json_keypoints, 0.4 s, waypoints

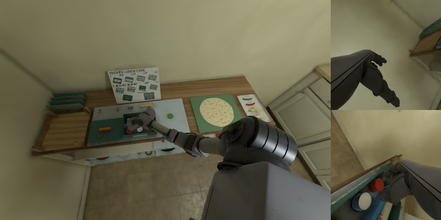R 551 -251 126, 30 -11 -95, 58 81 9, 21, tips 15 22 125, 23 71 126, 5 44 74, -11 40 66, -27 38 60. L 386 238 296, 52 30 -80, -83 -7 -56, 96, tips 15 12 123, 26 -105 124, 5 -106 125, -16 -106 122, -40 -102 103. Base. Camera 191 -60 952, 23 -45 -86, -89 -46 0
{"right": {"points": [514.5, -238.2, 239.4, 539.1, -267.8, 124.0, 562.6, -234.8, 127.7], "thumb": [15.1, 22.0, 124.7], "index": [22.7, 71.3, 125.6], "middle": [5.0, 43.9, 74.5], "ring": [-11.3, 40.4, 66.2], "little": [-27.1, 37.9, 59.6]}, "left": {"points": [323.6, 202.6, 392.6, 337.6, 234.3, 263.9, 433.7, 242.0, 328.5], "thumb": [15.0, 12.0, 123.1], "index": [25.9, -105.4, 124.4], "middle": [5.0, -106.2, 125.3], "ring": [-16.1, -106.3, 121.7], "little": [-39.7, -102.0, 103.2]}, "base": [0.0, 0.0, 0.000]}

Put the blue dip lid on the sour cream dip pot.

{"right": {"points": [350.9, -300.0, 236.3, 380.9, -342.6, 124.3, 412.8, -293.2, 129.6], "thumb": [15.2, 9.7, 124.8], "index": [24.0, 83.6, 125.6], "middle": [5.0, 43.9, 74.6], "ring": [-11.6, 40.5, 65.9], "little": [-27.4, 37.8, 59.7]}, "left": {"points": [323.6, 202.3, 392.5, 337.8, 234.1, 263.9, 433.7, 241.7, 328.6]}, "base": [0.2, 0.0, 0.000]}
